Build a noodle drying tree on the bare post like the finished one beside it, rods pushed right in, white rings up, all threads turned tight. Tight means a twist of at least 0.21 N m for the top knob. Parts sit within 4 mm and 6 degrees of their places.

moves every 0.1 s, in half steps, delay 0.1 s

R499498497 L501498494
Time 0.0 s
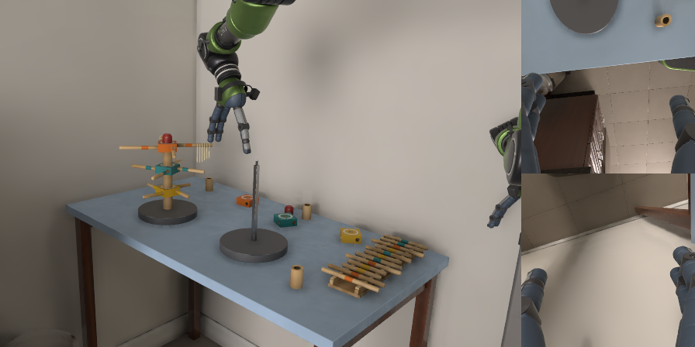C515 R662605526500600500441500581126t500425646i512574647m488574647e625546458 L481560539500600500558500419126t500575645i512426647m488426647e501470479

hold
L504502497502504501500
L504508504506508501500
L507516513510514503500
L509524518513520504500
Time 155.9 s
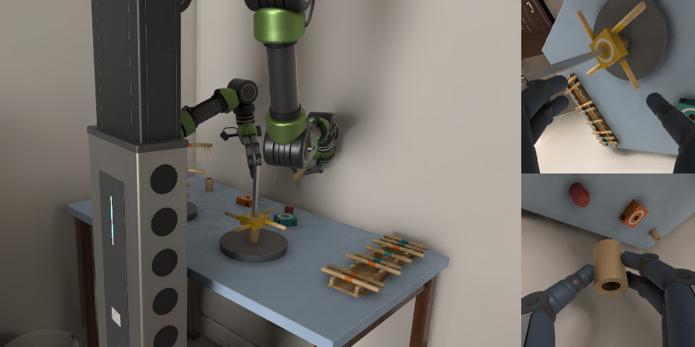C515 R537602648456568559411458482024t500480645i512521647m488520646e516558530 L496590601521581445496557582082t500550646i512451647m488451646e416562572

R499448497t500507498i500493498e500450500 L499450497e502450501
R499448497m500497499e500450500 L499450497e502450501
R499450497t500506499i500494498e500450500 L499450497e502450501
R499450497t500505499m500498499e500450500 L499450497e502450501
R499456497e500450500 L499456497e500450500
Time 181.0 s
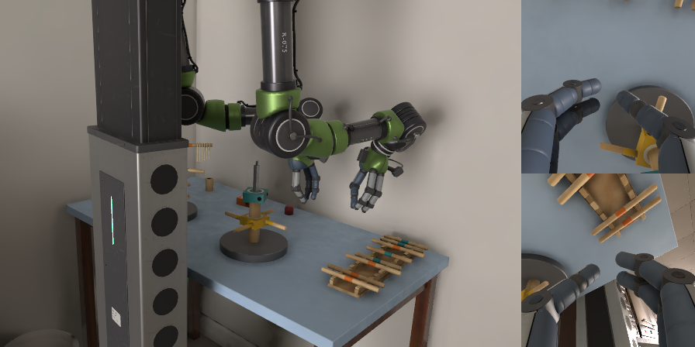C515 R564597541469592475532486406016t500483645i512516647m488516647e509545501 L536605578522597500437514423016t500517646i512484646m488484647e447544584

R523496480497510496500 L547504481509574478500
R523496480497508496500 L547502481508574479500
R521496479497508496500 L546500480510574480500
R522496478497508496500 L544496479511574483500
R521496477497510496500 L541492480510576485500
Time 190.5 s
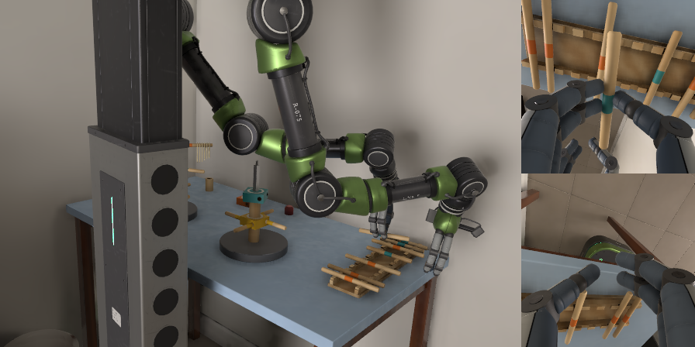C515 R607627518476595482475476406016t500483645i512516647m488516647e530577502 L582617546499599487557511582007t500513645i512488646m488488646e490559565

R497478501e503480499 L497478501e503478499
R497462501e503464499 L497462501e503462499
R497448501e504452500 L497448501e503452499
R496436500e504448500 L496436500e503448499
R498438499e504448500 L496438500e503446499
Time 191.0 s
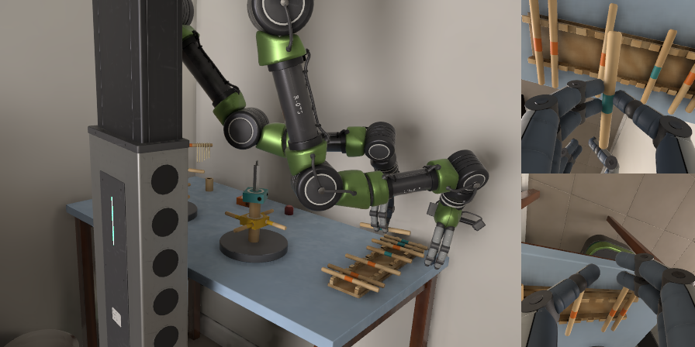C515 R607622518476595482475476406016t500483645i512516647m488516647e530572502 L582612546499599487557511582007t500513645i512488646m488488646e490554565

R498442499e504448500 L497444501e503446499
R498448499e504448500 L497448501e503446499
R497448501e503448499 L498448499e503446499
R497448501e502448501 L498448499e503446499
R497446501e502448501 L497446501e503448499
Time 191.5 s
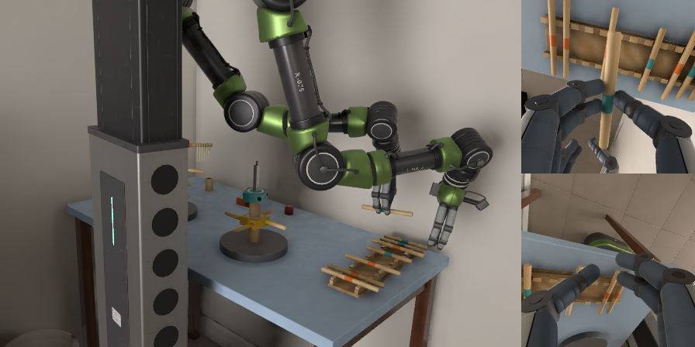C515 R607609518476595482475476406016t500483645i512516647m488516647e530560502 L582599546499599487557511582007t500513645i512488646m488488646e490543565

R496448500e503448499 L497448501e503448499
R496448500e503448499 L496448500e503448499
R497448501e503448499 L496450500e503448499
R498450499e504448500 L496450500e503448499
R498456499e503448499 L497456501e503448499
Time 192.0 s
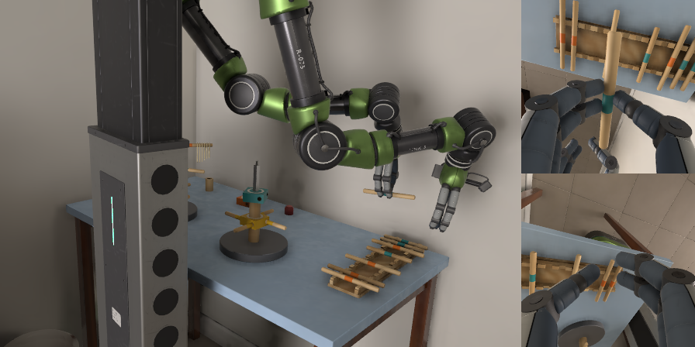C515 R607598518476595482475476406016t500483645i512516647m488516647e530549502 L582588546499599487557511582007t500513645i512488646m488488646e490532565

R497470501e502458501 L497470501e503456499
R497484501
hold
hold
hold
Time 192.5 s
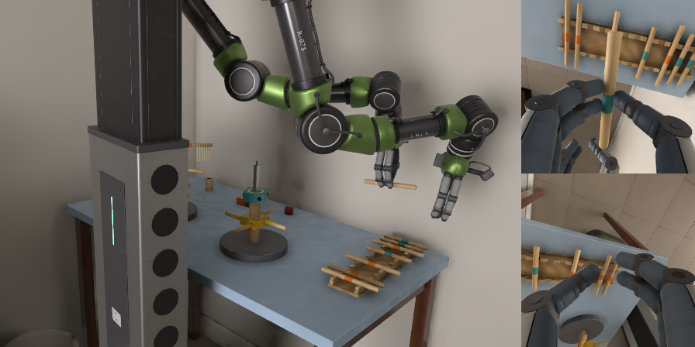C515 R607593518476595482475476406016t500483645i512516647m488516647e530542502 L582583546499599488557511582007t500513645i512488646m488488646e490524565

R503500517499506497500 L493492496495490497500
R509506536497512496500 L485492495487480494500
R510518565496518494500 L463508506480468490500
R508530591496522491500 L440528522474460489500
R504542614496524489500 L416546534470452489500
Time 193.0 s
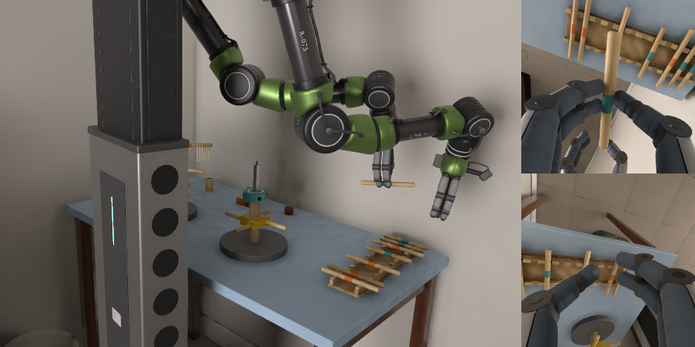C515 R609595525477595482467475409016t500483645i512516647m488516647e531542503 L579583546505598480546516587007t500513645i512488646m488488646e487527566

R501552628498524486500 L399554537469448491500
R495562631501524485500 L394554534470448494500
R491568630504524484500 L395550528472448497500
R489572626507524481500 L401546524476450499500
R488572623510522480500 L406544523478452500500
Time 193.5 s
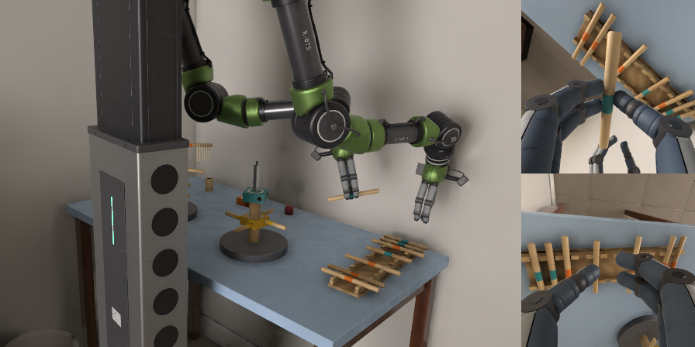C515 R609608553483597484449478417016t500483645i512516647m488516647e531541510 L558594553522591464512534593007t500513645i512488646m488488646e463540576

R489570617512520479500 L413542522479456501500
R489566608513516482500 L423538520479460501500
R491562581512512486500 L438534516484466501500
R493556550508508488500 L452530512487474500500
R496540522 L470520505493484501500
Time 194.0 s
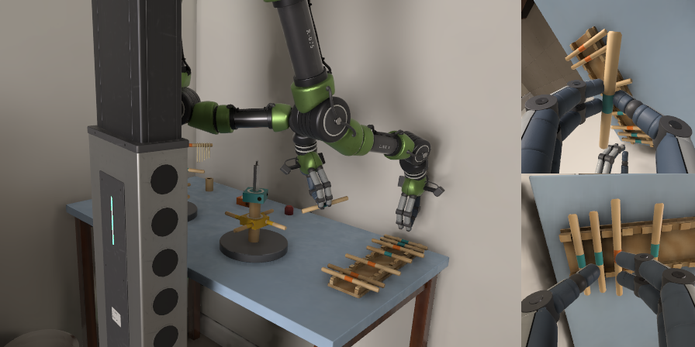C515 R608623576493600493437490423016t500483645i512516647m488516647e532539518 L542603557534585459483548586007t500513645i512488646m488488646e443545581

hold
hold
hold
hold
R498508499 L497498501
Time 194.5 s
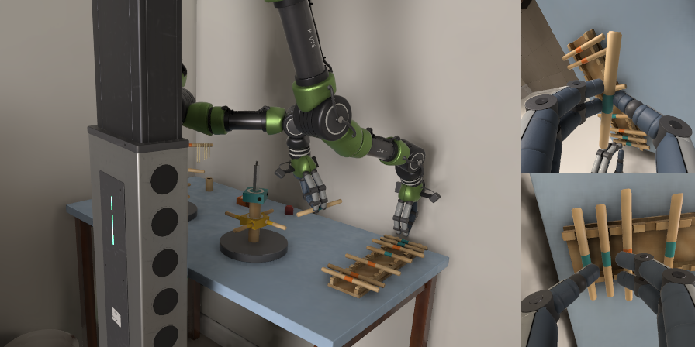C515 R608627577495600495435493424016t500483645i512516647m488516647e533539520 L540605557535584459479550584007t500513645i512488646m488488646e439545582

R496520498
R498532499
R498536499
R500536500 L498500499499500497500
R498536499m500499500
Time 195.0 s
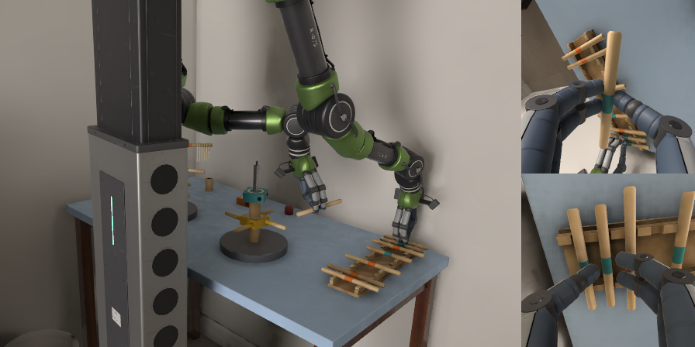C515 R608633577495600495435493424016t500483645i512516647m488516647e535538521 L540605558535584459479550584007t500513645i512488646m488488646e439545582

R496530498t500503499i500497499m500497499
R498520499t500502500i500498500m500499500 L498498499500500500500
R498512499t500503499i500496499m500496499
Rt500505498i500494498m500494498
Rt500497501i500501500m500501500
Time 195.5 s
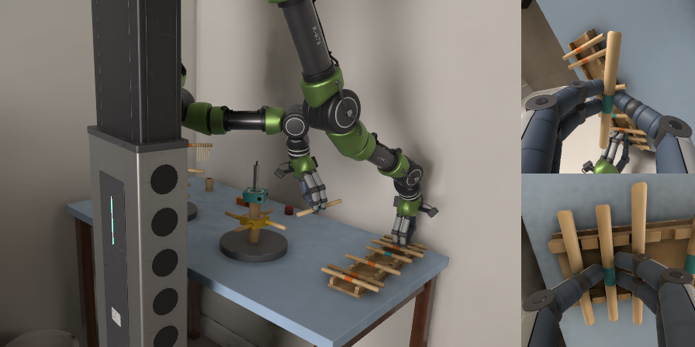C515 R608638577496600495435493424009t500488644i512514646m488514646e539536524 L540605558536584459479550584007t500513645i512488646m488488646e439545582

Rt500496503i500501501
Rt500495503i500502501m500502501
Rt500499501i500498500m500498500
Rt500504498i500494498m500493498
Rt500508496i500491497m500491497
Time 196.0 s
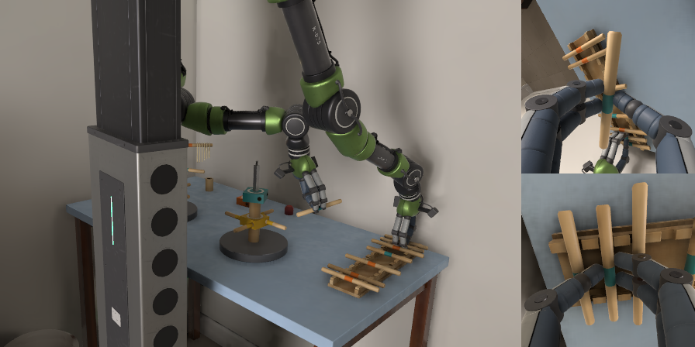C515 R608638577496600495435493424009t500488645i512514646m488514646e539535524 L540605558536584459479550584007t500513645i512488646m488488646e439545582

hold
Rt500508497i500491497m500491497
hold
hold
R496476498
R493450501500498500500 L494496499500498500500
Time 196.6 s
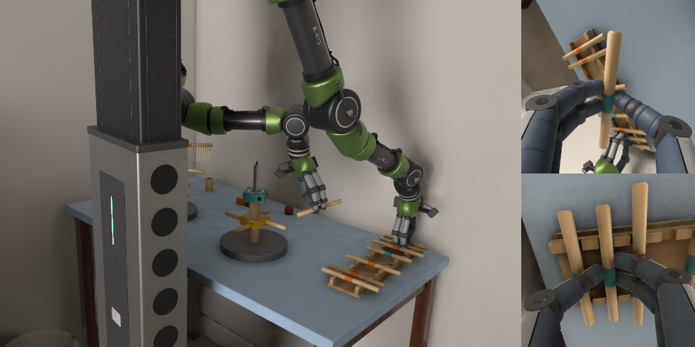C515 R608638577496600495435493424007t500489644i512513646m488513646e539535524 L540605558536584459479550584007t500513645i512488646m488488646e439545582

R482418509500492500500 L475480492496492503500
R458400517497484501500 L453462481494486504500
R421404532495468502500 L436448475492482507500
R386420546493454501500 L428446473492478507500
R364436553494444504500 L428450473490476506500
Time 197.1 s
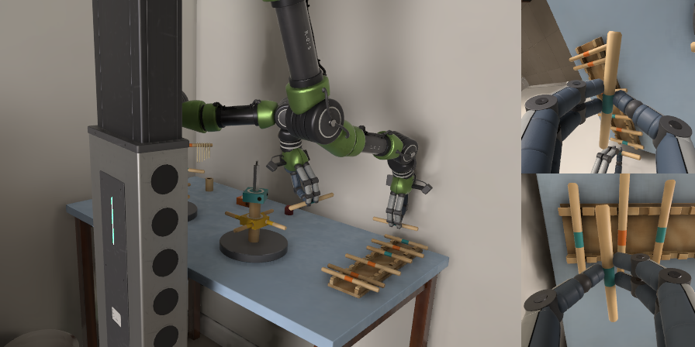C515 R599621581496600493446492417007t500488644i512512646m488512646e529540518 L532599555537584459471552580007t500513645i512488646m488488646e434545583

R357444554496440504500 L429456476491476504500
R355448553497436505500 L433464478491476504500
R353452552497432505500 L434472480494474504500
R353454554498430508500 L436484481494472504500
R354458559497428510500 L436494484494470504500
